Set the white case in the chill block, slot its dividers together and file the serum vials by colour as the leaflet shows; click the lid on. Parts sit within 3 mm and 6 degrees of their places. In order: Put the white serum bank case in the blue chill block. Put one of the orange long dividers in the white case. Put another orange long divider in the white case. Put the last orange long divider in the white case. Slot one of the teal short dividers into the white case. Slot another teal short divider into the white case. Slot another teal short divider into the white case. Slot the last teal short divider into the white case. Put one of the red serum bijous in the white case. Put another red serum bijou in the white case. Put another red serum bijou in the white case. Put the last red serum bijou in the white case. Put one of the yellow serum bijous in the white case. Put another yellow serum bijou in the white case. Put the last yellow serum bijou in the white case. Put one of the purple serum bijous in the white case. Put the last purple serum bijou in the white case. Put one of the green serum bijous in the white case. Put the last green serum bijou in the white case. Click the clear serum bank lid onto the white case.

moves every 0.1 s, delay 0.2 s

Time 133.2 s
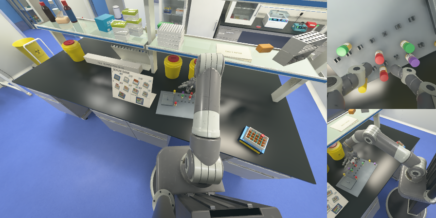C556 R567696428495600504424494564033t500471676i530624657m500527678r470624657e547570348

R501514500
R500519500
R500520500t500504500m500495500
R500517500t500510500
R500514500t500510500m500495500
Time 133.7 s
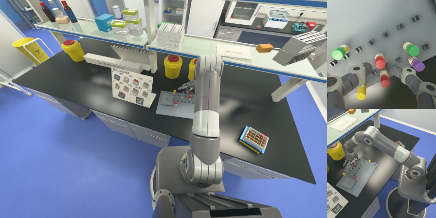C556 R567703428495600504424494564033t500471676i530624657m500527678r470624657e548573350

R500507500t500504500m500494500
Rt500504500m500495500
Rt500501500m500497499
R500500500t500506498i500497503m500493497r500496504
Rt500509496i500494505m500487494r500493506
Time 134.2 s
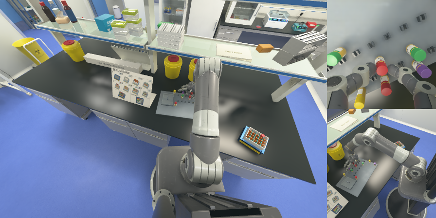C556 R567708428495600504424494564019t500479676i530624657m500520679r470624657e548576352

Rt500510496i500493506m500487494r500493506
R500494500t500510497i500492506m500486495r500492506
R500485500i500492506r500492506
R500474500i500492506r500492506
R500464499i500492505r500492505
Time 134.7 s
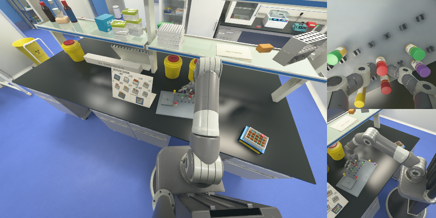C556 R567706428495600504424494564016t500480675i530616663m500519677r470616664e548576351

R505460495i500492505r500492505e497477487
R514462489i500492505r500492505e501476485
R523470481i500492505r500492505e508477484
R533480474i500492504
R538489469i500492504r500497501
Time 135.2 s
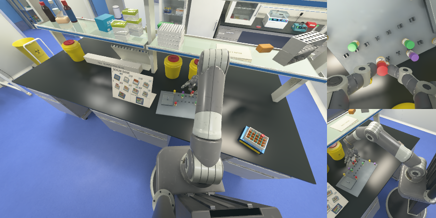C556 R571687424496600505424494564016t500480676i530605671m500520678r470604672e548564344

R540494467
R540497466i500496502r500499500
R541499466r500497501
R541500466499501500500r500496502
R541500466
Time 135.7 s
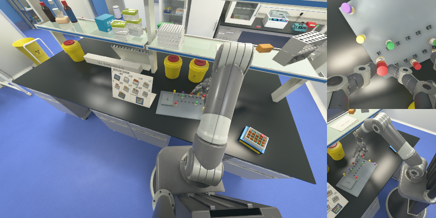C556 R592682407495600504424494564016t500480676i530596676m500520678r470599674e557554335

R541500466
R542500465
R541500466
R541500466e518498488
R541500466e518499489
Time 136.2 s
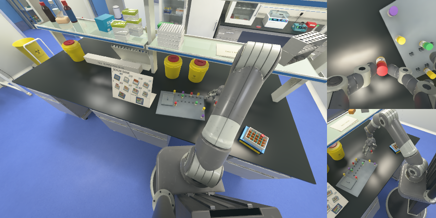C556 R618682386495600504424494565016t500480676i530595676m500520678r470596676e572550325

R541500466e520500488
R542500466500501500500e521502487
R542500466
R541500466
R540500466
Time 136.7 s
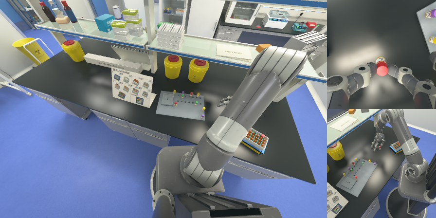C556 R639682368495600504425494565016t500480676i530595676m500520678r470596676e580550320

R541500466
R541500466
R540500467
R538501468500501499500
R537502469
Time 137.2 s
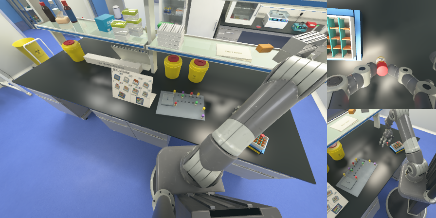C556 R661682349495600504425494565016t500480676i530595676m500520678r470595676e593553312

R534503471
R528505477
R519509484
R510508492
R503504497
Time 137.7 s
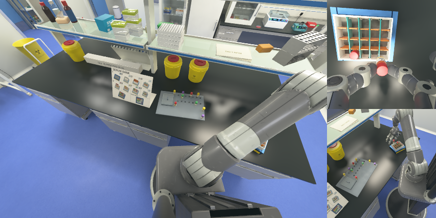C556 R679684334495600504425494566016t500480676i530595676m500520678r470595676e604560305

hold
hold
hold
R501504499501500500500
R501509498503500500500
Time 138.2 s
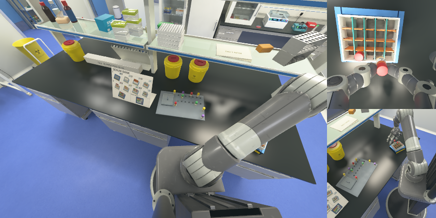C556 R681686333496600504425494566016t500480676i530595676m500520678r470595676e606561304

R501512498
R500512499
R499512501e503507504
R500512500e503507504
R500512500e504507502
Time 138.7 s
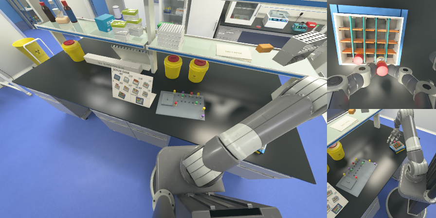C556 R681691332496600507425492566016t500480676i530595676m500520678r470595676e609563303

R500512500e504506501
R500511500e504506502
R500510500t500507497m500490497r500499500e503505501
Rt500502499m500497499e502504501
Rt500499500m500501500r500501500
